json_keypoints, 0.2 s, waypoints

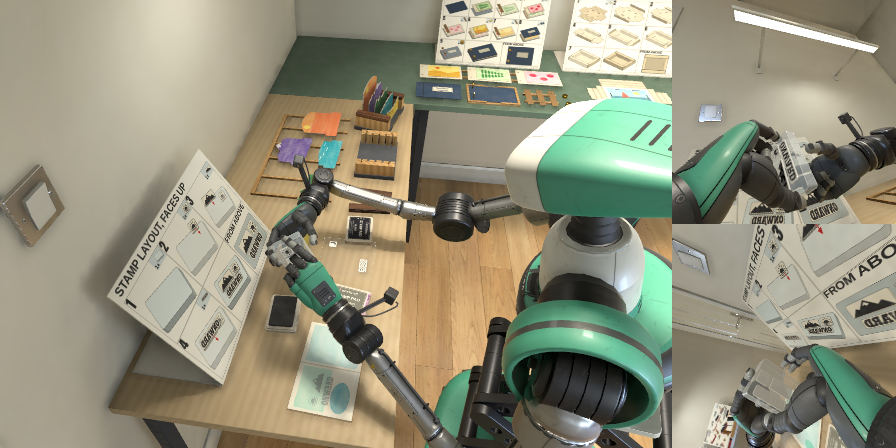R 604 50 157, -60 79 12, 71 59 -37, 72, tips 15 4 124, 24 92 126, 6 91 125, -10 40 66, -21 40 59. L 588 69 160, 79 -56 -26, -38 -11 -92, 60, tips 15 3 125, 15 -100 125, 7 -45 63, -10 -42 56, -22 -41 51. Base. Camera 262 630 878, 28 -66 -70, -92 -39 0
{"right": {"points": [675.2, -45.3, 143.4, 570.7, 22.7, 174.5, 636.4, 77.2, 140.3], "thumb": [15.3, 4.5, 124.4], "index": [23.9, 92.1, 125.6], "middle": [6.4, 90.8, 125.3], "ring": [-9.8, 40.1, 65.7], "little": [-21.4, 39.6, 59.5]}, "left": {"points": [492.7, 135.1, 191.4, 572.3, 63.9, 123.6, 602.8, 73.1, 197.3], "thumb": [14.8, 3.2, 124.8], "index": [14.5, -99.8, 125.4], "middle": [6.5, -44.5, 62.9], "ring": [-10.4, -42.3, 56.2], "little": [-22.0, -41.3, 51.1]}, "base": [0.0, 0.0, 0.000]}

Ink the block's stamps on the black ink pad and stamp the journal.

{"right": {"points": [668.4, -36.8, 145.1, 563.1, 30.7, 176.4, 630.5, 86.3, 141.4], "thumb": [15.3, 2.6, 124.4], "middle": [6.4, 91.1, 125.3], "ring": [-9.8, 40.1, 65.5], "little": [-21.2, 39.9, 59.6]}, "left": {"points": [492.5, 135.1, 191.6, 575.1, 64.7, 130.9, 599.7, 72.1, 190.5], "thumb": [16.2, -21.3, 126.0], "index": [16.1, -77.9, 128.6], "ring": [-10.6, -42.5, 56.0], "little": [-21.4, -40.9, 51.3]}}
